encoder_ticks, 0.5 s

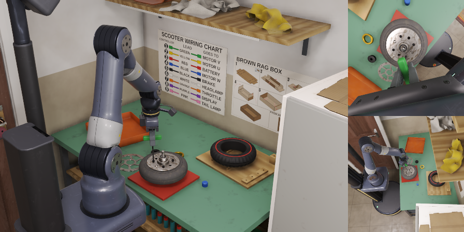R joints -22 24 108 0 48 60, 389 130 182, 1 0 -100, -63 -78 -1, 15. Torso joints 552. Base. Camera -595 -1011 1060, 62 64 -45, 72 -70 -1
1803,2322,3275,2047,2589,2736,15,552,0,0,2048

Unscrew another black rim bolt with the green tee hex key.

1804,2324,3275,2046,2588,1967,0,552,0,0,2048
